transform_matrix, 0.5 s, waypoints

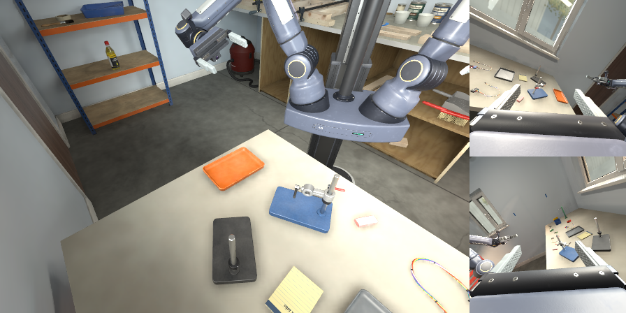R 360 -394 324, 56 83 -7, 75 -54 -39, 110. L 345 231 297, 65 -76 -7, -69 -62 38, 110. Camera 981 -163 550, -69 -25 -68, -31 95 -3
right matrix: 0.359 0.750 0.556 0.360 -0.164 -0.536 0.828 -0.394 0.919 -0.389 -0.070 0.324; gripper: 0.110
left matrix: 0.329 -0.687 0.648 0.345 0.195 -0.622 -0.758 0.231 0.924 0.376 -0.070 0.297; gripper: 0.110

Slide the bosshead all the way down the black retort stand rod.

right matrix: 0.347 0.787 0.510 0.380 -0.092 -0.513 0.854 -0.373 0.933 -0.343 -0.105 0.308; gripper: 0.070
